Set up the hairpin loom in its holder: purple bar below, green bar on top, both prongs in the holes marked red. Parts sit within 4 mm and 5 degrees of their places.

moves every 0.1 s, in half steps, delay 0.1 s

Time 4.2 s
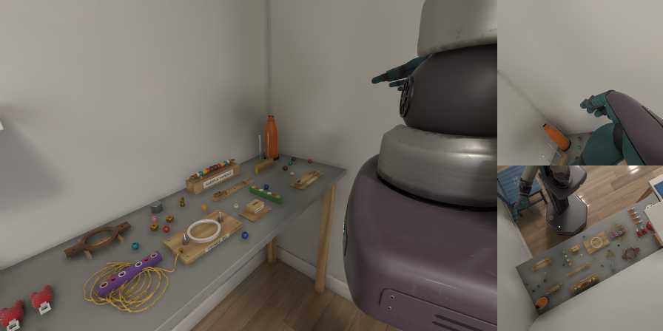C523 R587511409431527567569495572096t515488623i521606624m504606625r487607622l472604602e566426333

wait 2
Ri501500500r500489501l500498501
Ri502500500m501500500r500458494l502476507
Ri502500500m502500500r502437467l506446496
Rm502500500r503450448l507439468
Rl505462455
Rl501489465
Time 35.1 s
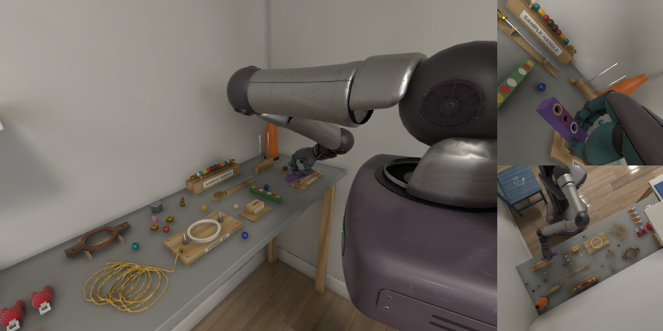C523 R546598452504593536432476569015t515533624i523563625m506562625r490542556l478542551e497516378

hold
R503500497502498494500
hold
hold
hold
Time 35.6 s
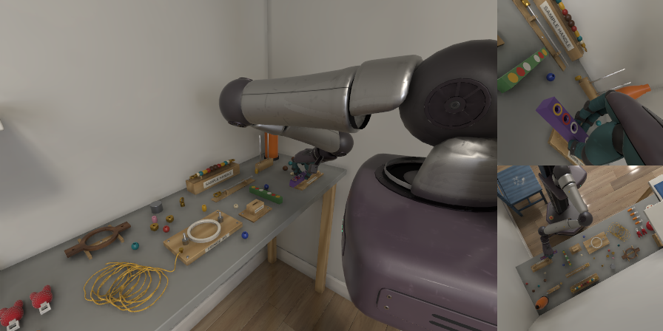C523 R548599451512591540427481565015t515533624i523563625m506562625r490542556l478542551e496518376

B500496500
B501484500
B503467500
B504454500
Rt501518494r500501500 B504449500
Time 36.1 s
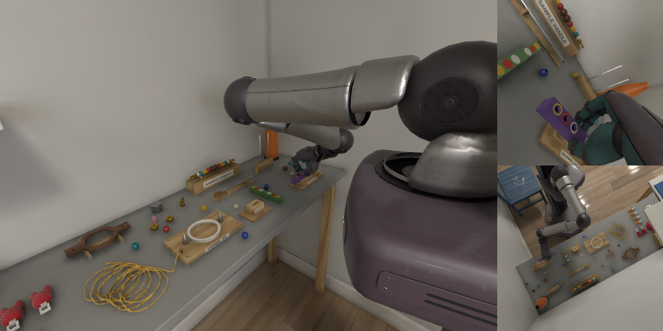C523 R552599462512591540427481565015t515533624i523563625m506562625r490542556l478542551e501518387

B503453501
B502464501
B501481500
hold
hold
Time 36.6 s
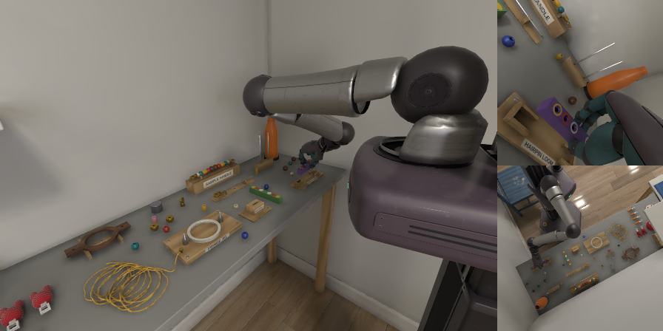C523 R559599477511591540427481565015t515533624i523563625m506562625r490543556l478542551e507518401

hold
hold
hold
hold
hold
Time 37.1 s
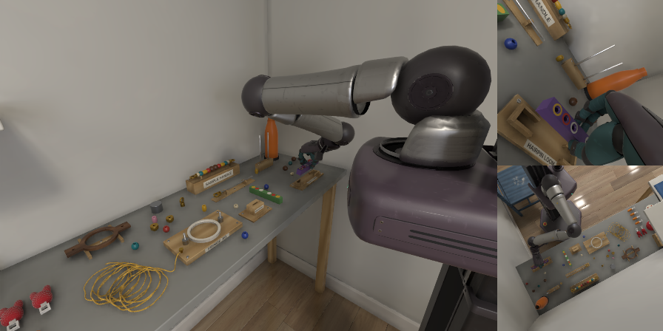C523 R559599476512591540427481565015t515533624i523563625m506562625r490543556l478542551e507518401

hold
R501512498
R503526499500498500500
R503536499502496501500
R503538499502496501500
R503532499
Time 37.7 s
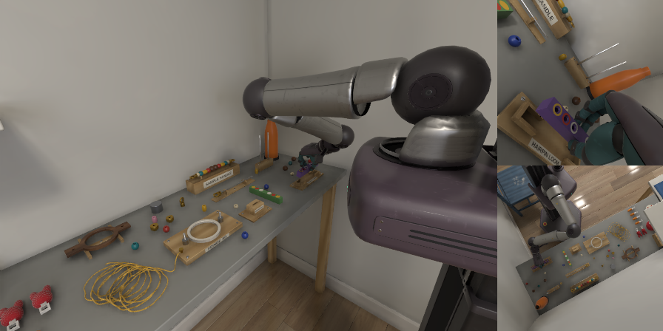C523 R559603476511591540426480564015t515533624i523563625m506562625r490543556l478542551e509521402

R503526499
R501516498
R501510498
R498504495
R494502492
